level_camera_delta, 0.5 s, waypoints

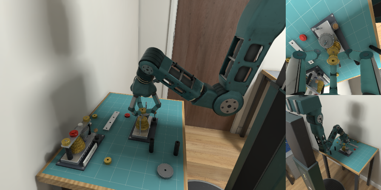R 8 363 537, 0 100 0, 31 0 -95, 26, tips 0 -22 135, 18 10 135, -19 11 135. Base. Camera 461, 1 47 88, 100 -3 0

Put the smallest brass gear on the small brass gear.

R501514500500500500485t500506496i489494493m511493493 B500500500
